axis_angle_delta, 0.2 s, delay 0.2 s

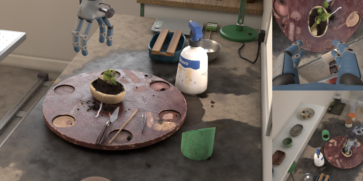R 753 -73 198, 0 -1 -100, -51 -86 1, 84, tips 18 -50 151, 18 50 151, -18 50 151, -18 -50 151. Camera 1167 -1310 786, -19 84 -50, 97 23 2

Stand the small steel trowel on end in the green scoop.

gripper: 12.6; thumb: 0.0 -2.4 -0.4; index: 0.0 2.3 -0.4; middle: 0.0 2.4 -0.4; ring: 0.0 -2.3 -0.4
